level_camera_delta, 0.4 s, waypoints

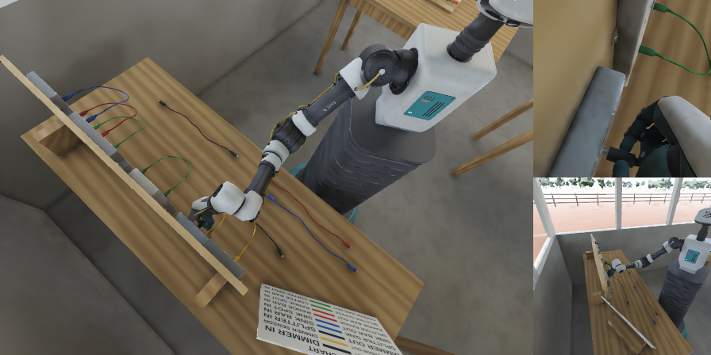R -124 877 177, -4 86 -50, -68 34 65, 2, tips 17 34 106, 18 57 108, 7 45 63, -10 43 56, -22 42 51. Base. Camera 1009, 10 92 38, 99 -11 0

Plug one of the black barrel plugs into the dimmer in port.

R497498495500503500498t504523485i505479485m500499501r499500500l501499500 B500500500
